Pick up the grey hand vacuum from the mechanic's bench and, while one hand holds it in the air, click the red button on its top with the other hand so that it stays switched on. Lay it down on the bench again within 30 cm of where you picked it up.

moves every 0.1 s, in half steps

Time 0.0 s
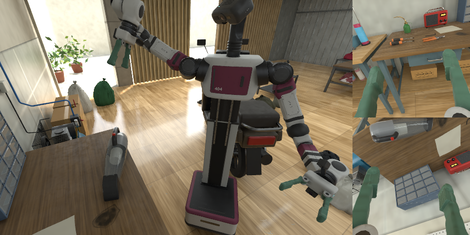C530 R438536428463590476485469406100e454514493 L590621334414507450449491586100e642613421

hold
R500494500e500496500 L500496500
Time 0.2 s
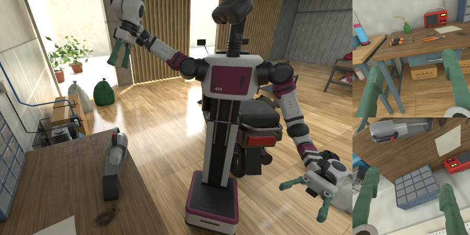C530 R438536428463590477485470406100e454514493 L590621334414507450449491586100e642613421

R500482500e500482500 L500482500e500482500
R500468500e500468500 L500466500e500468500
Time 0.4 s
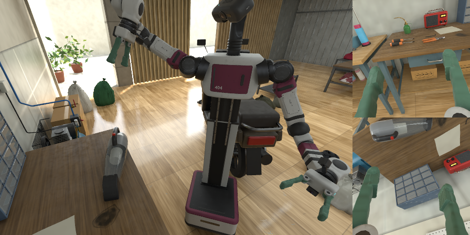C530 R438534428463590477485470406100e454512493 L590618334414507450449491586100e642611421

R502454501e507450503 L500454500e502460501
R502446501e517436507 L499446502e504456500
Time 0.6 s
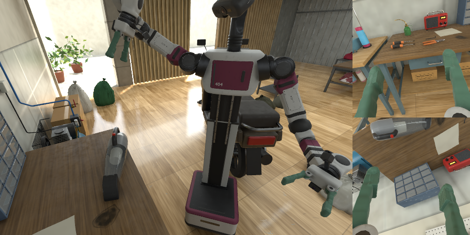C530 R438528428463590477485470406100e455506494 L590612334414507450449492586100e642607421

R500452500e507448503 L501454503e504458502
R500458500e498460499 L502462501e500460500
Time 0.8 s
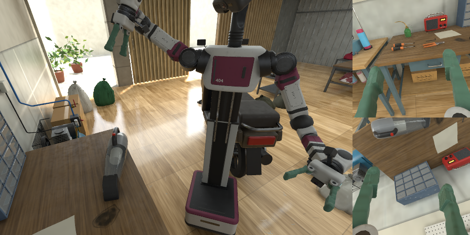C530 R439523428463590477485470406100e456500494 L590607334414507450449491586100e642602421

R501460498e498460499 L500460500e500460500
R498460499e500460500 L498458499e500458500
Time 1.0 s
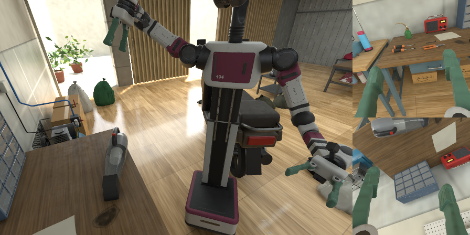C530 R438518428463590477485470406100e456496494 L590603334414507450449491586100e642597421

R498464499e494466498 L500462500e498460499
R500474500e483484493 L500474500e494464500
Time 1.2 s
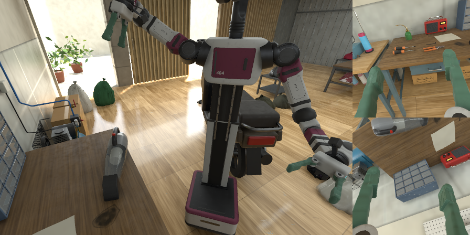C530 R438514428463590477485470406100e455492494 L590599334414507450449492586100e642593421

hold
hold
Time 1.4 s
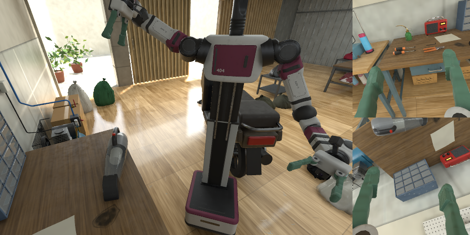C530 R438514428463590476486469406100e454491493 L590598334414507450449491586100e642590421

hold
hold
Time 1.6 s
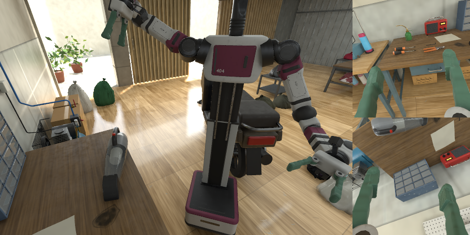C530 R438514428463590476485470406100e454491493 L590598334414507450449491586100e642590421

hold
L502498501
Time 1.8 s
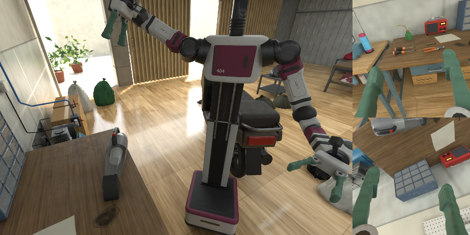C530 R438514428463590477485470406100e454491493 L590598334414507450449491586100e642590421

R497506497499502497500
R491524485498504490500
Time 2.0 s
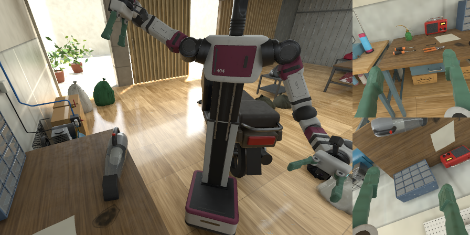C530 R438515427465590476484469406100e454492493 L590598334414507450449491586100e642590421

R482548471496508483500
R473574461493514475500
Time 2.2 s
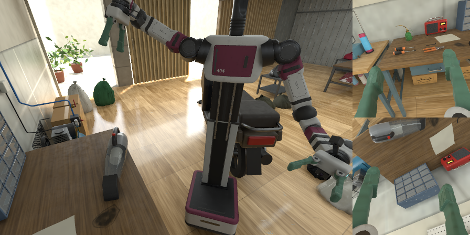C530 R436521424471593476478469407100e452493492 L590598334414507450449491586100e642590421

R465598459492522468500e466558477
R457622462491530464500e471568481
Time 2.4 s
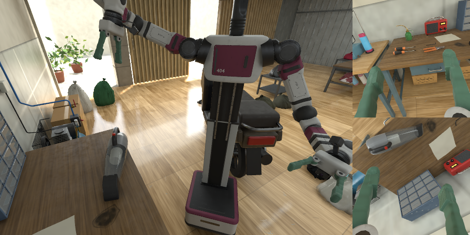C530 R432534419481595475465470411100e448500489 L590598334414507450449491586100e642590421

R453642473490538461500
R451658492492546462500
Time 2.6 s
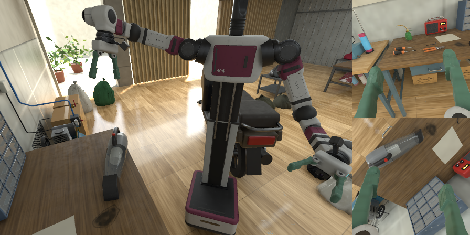C530 R426550417492596474448474419100e445508487 L590598334414507450449491586100e642590421

R452670517494554463500
R453676539497558466500
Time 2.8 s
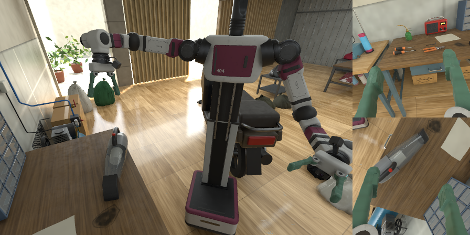C530 R421570420500596474429482433100e443519489 L590598334414507450449491586100e642590421

R458670563501560472500
R467658579503558477500
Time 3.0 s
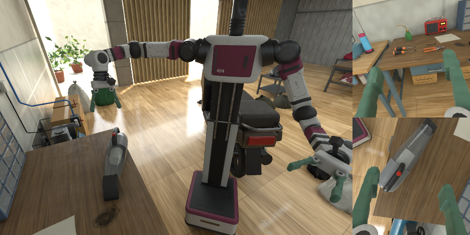C530 R417588427505596474414491450100e443529492 L590598334414507450449491586100e642590421

R475636585505552483500 L502500501
R483608582507544490500
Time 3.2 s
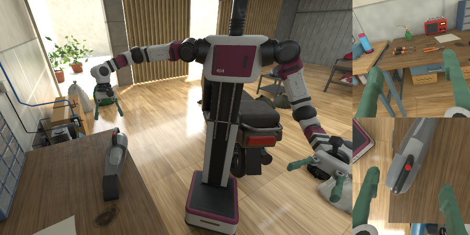C530 R414603437506597475405497467100e445536497 L590598334414507450449491586100e642590421

R491576568507532494500
R497544542503520497500
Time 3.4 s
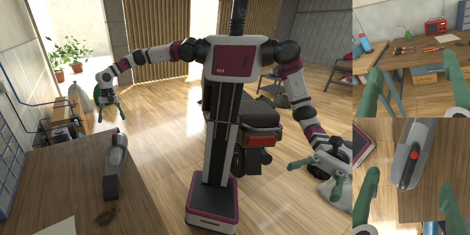C530 R414610444505597476403500478100e447540500 L590598334414507450449491586100e642590421

R499518517503508499500
hold
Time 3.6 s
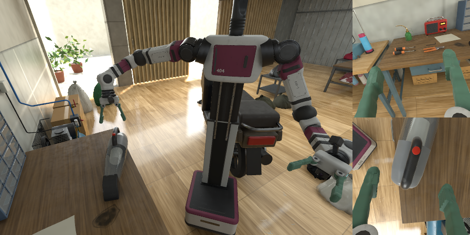C530 R414611445505597476402500480100e447541502 L590598334414507450449491586100e642590421

hold
L498500499
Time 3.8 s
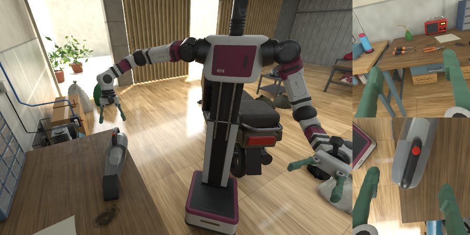C530 R414611444505597477402500479100e447541501 L590598334414507450449491586100e642590421

hold
hold
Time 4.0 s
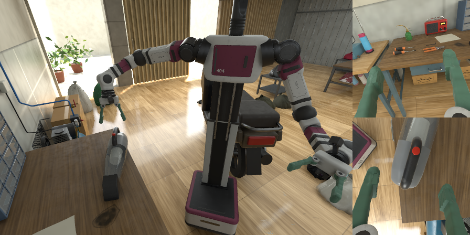C530 R414611445505597477402500479100e447541501 L590598334414507450449491586100e642590421

R503516497500500500460
R505536493500502500460
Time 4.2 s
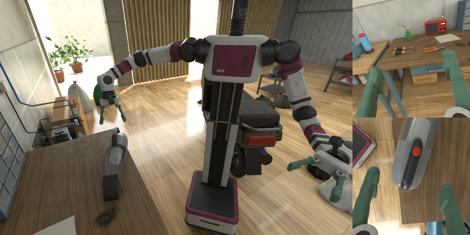C530 R414614444505597476402500480100e447542501 L590598334414507450449491586100e642590421

R504556491500504500460 L500500500
R502568490
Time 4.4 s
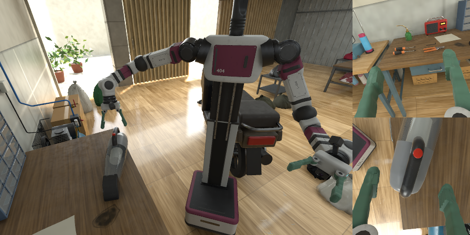C530 R414620443505597476402501481100e448548500 L590598334414507450449491586100e642590421

R502566490499502502500
R503554493499502502460
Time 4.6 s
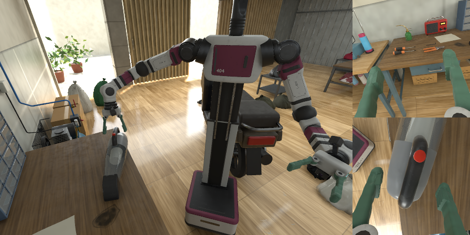C530 R415627442505597476402500481087e450555497 L590598334414507450449491586100e642590421

R502540496499502502460
R502528496499500502464
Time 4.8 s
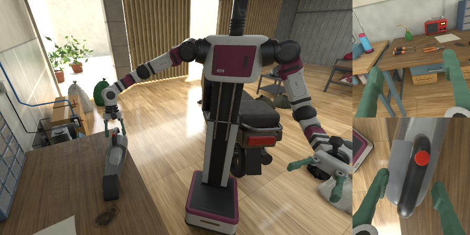C530 R415632441504597476402500482069e451558496 L590598334414507450449491586100e642590421

R501514498
hold
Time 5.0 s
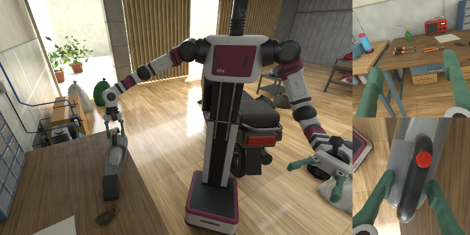C530 R415633441504597476402500482051e451560495 L590598334414507450449491586100e642590421

hold
R500500500500500500460
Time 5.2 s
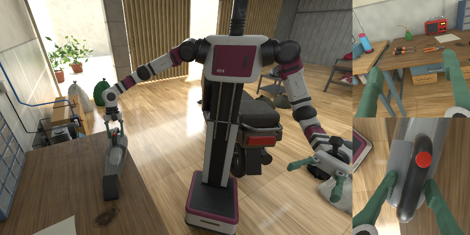C530 R415633441504597476402500482045e451560495 L590598334414507450449491586100e642590421

R502500501500500500460
R502498501500500500460
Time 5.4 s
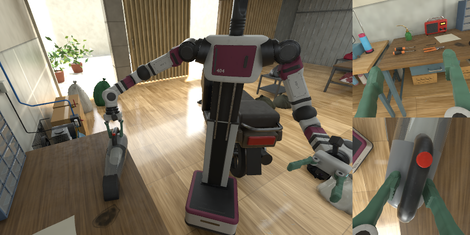C530 R415632441504597476402500482035e451560495 L590598334414507450449491586100e642590421

R500500500500500500490
R498502499500502500490
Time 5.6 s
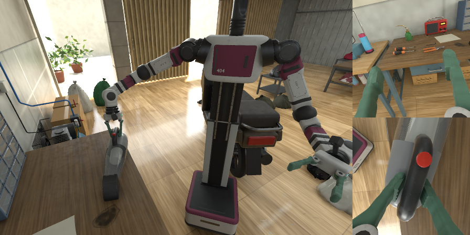C530 R415632441504597476402500482016e451559495 L590598334414507450449491586100e642590421

R498504499500502500490
R498504499500500500493
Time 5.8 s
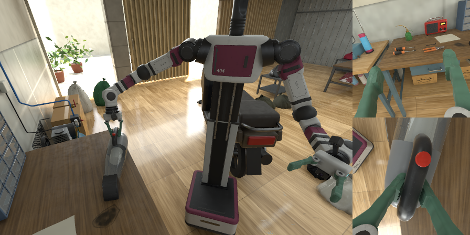C530 R415632441504597476402500482019e451559495 L590598334414507450449491586100e642590421

R500504500500500500484
hold
